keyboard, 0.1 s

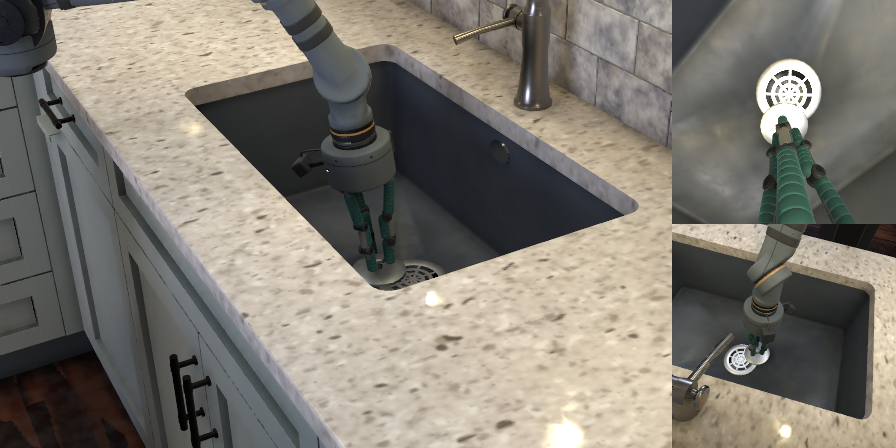R 19 904 1429, 13 99 -1, 44 -7 -90, 19. Camera 1608, -2 51 86, 100 5 0

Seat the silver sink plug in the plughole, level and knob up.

> r2 x19
